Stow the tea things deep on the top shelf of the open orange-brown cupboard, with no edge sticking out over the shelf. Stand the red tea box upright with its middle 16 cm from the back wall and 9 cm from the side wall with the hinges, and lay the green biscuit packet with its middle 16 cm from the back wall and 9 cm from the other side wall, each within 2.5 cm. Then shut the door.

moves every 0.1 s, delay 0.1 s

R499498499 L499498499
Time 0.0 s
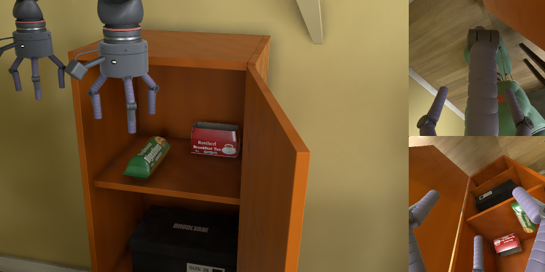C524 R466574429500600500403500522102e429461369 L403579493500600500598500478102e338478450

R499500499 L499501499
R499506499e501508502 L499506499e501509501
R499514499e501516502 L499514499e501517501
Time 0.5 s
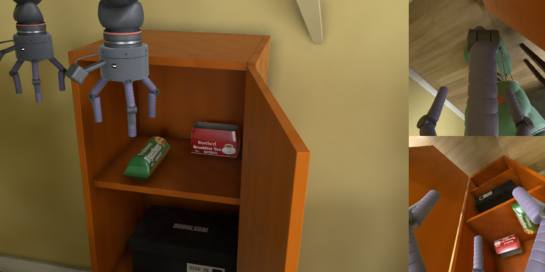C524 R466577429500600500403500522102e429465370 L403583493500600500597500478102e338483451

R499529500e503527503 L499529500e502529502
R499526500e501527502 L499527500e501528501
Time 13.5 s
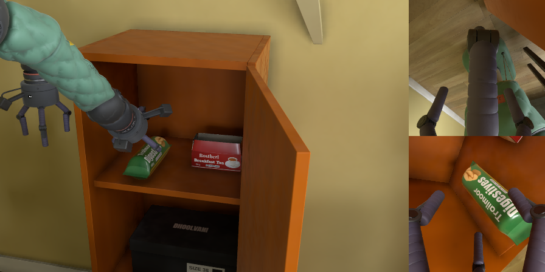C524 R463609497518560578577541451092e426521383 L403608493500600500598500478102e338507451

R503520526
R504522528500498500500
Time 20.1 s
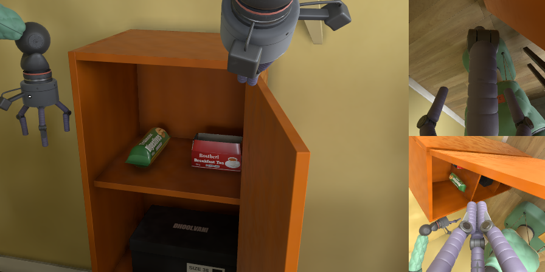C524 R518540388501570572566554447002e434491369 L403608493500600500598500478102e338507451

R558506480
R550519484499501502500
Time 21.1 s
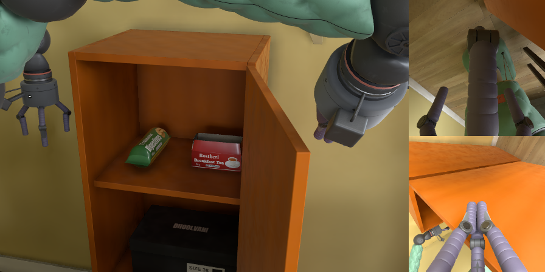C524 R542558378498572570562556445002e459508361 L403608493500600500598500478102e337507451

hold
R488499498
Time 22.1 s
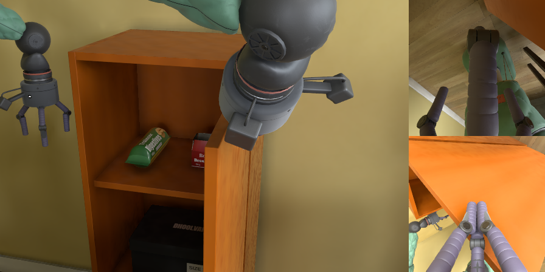C524 R508559379494571570563557447002e434492369 L403608493500600500598500478102e338507451

R436499520499496503500
R438498525500496502500
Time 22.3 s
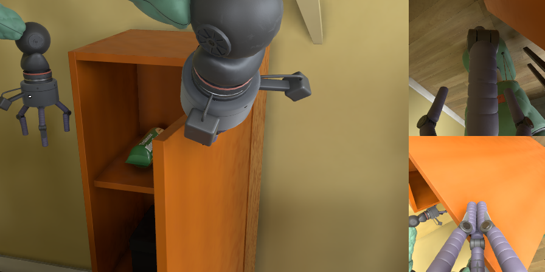C524 R500559382492571570563558448002e430490370 L403608493500600500598500478102e338507451

R440498529500496502500
R443498533500496502500
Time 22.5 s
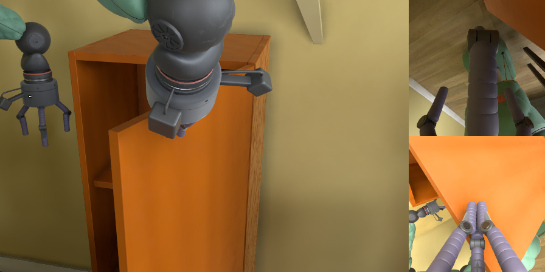C524 R489559387490571569563559449002e421487374 L403608493500600500598500478102e338507451

R446498537500496502500
R449498542500496502500
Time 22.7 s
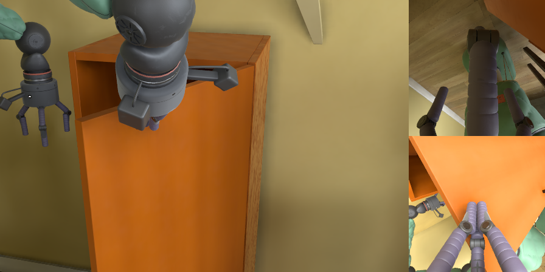C524 R480559393487571569564559451002e412485377 L403608493500600500598500478102e338507451

R452498545500496502500
R457497548500497502500
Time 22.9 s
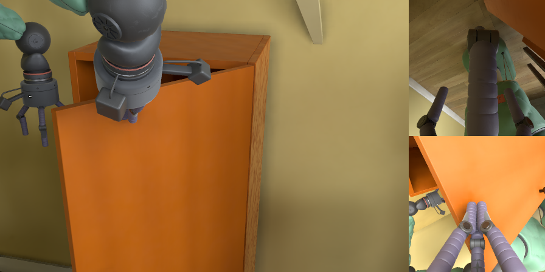C524 R471559401485571568564560452002e402485377 L403608493500600500598500478102e338507451

R462497548500497502500
R469497544500497502500
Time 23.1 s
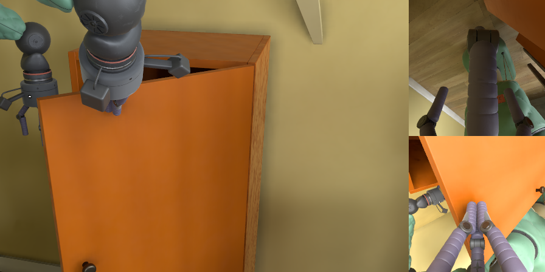C524 R464559410483572568565560453002e394485374 L403608493500600500598500478102e338507451

R475497539
R481497533501498501500
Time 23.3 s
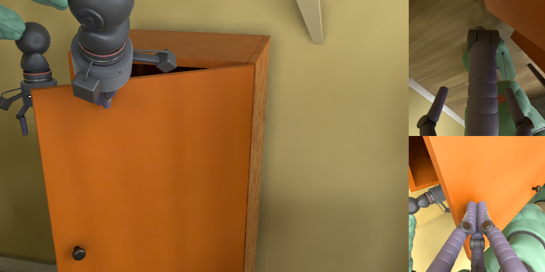C524 R457559420480572567565561454002e388486364 L403608493500600500598500478102e338507451

R486497526501499501500
R492498516
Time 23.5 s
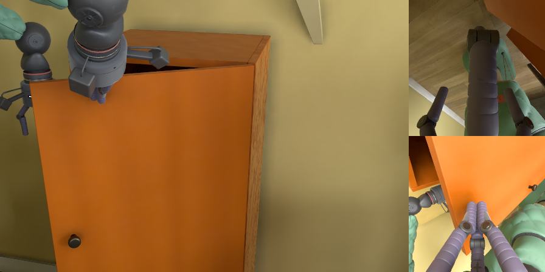C524 R455559424479571567565561455002e388486361 L403608493500600500598500478102e338507451

hold
R499498502
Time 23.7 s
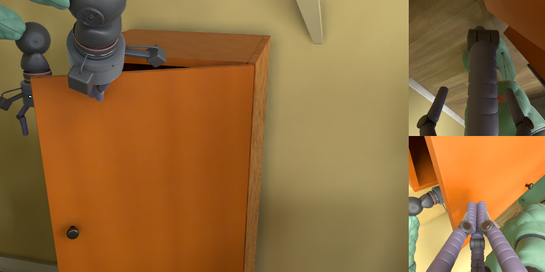C524 R454559427479571567565562455002e389487358 L403608493500600500598500478102e338507451

hold
hold
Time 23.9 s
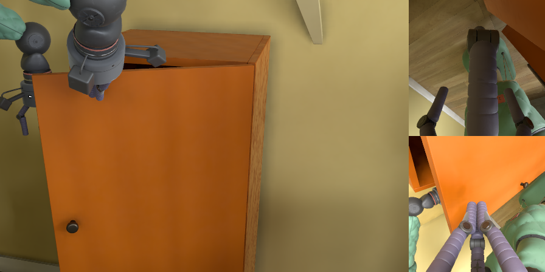C524 R454559427479571567565562455002e389487358 L403608493500600500598500478102e338507451

hold
R499498500
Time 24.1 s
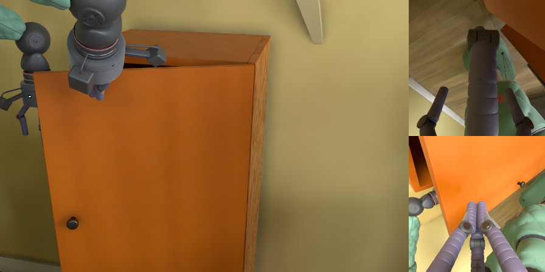C524 R454559427479571567565562455002e389487358 L403608493500600500598500478102e338507451

R498498502
R498498504500499500500
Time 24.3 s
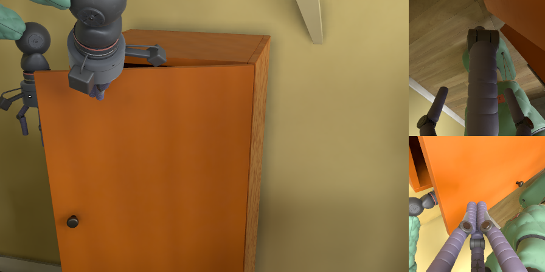C524 R454559427479571567565562455002e389487358 L403608493500600500598500478102e338507451

R497498505
R497498505
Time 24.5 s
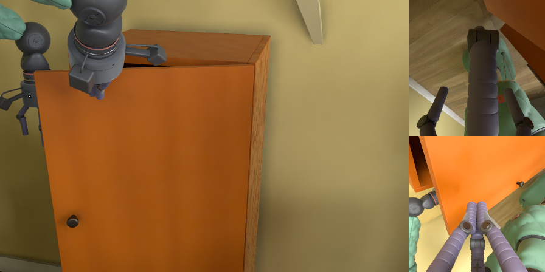C524 R454559428478571567565562456002e390487357 L403608493500600500598500478102e338507451

R496498505
R497498505
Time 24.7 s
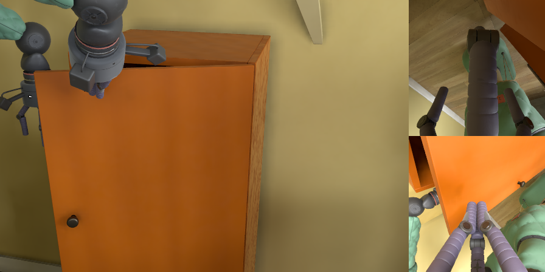C524 R454559429478571567565562456002e391487356 L403608493500600500598500478102e338507451

R497498506
R497498506
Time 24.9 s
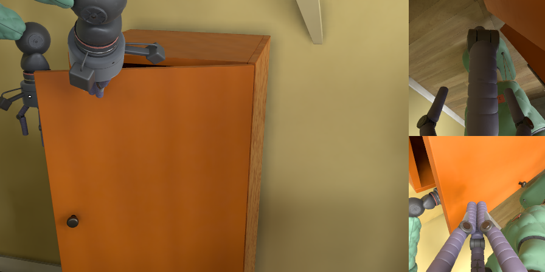C524 R453559430478571567565562456002e391488355 L403608493500600500598500478102e338507451

R497498506
R497498505500499501500
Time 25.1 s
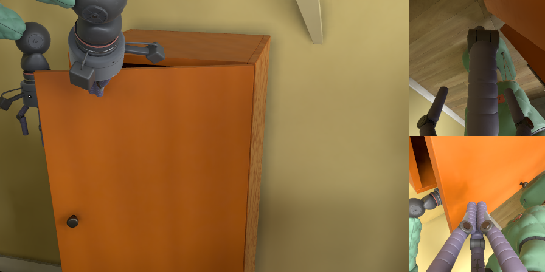C524 R453559432478571567565562456002e392488354 L403608493500600500598500478102e338507451

R497498505
R497498505
